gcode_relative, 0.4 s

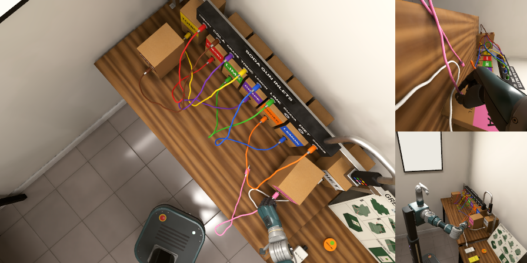R 537 -287 54, 67 -20 -71, 28 96 0, 0, tips 15 37 124, 16 57 125, 6 44 72, -10 40 64, -21 39 58. Base. Camera 569 88 1338, 8 3 -100, 43 -90 1

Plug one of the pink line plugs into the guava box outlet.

G91 G1 X10.5 Y-2.5 Z3.0 A-0.1 B-0.2 C-0.2 S0.0
M100 (thumb) 0.2 1.1 0.1
M100 (index) 1.1 -0.9 0.3
M100 (middle) 0.1 0.4 -1.0
M100 (ring) -0.1 0.0 -0.9
M100 (little) 0.2 0.4 -1.3
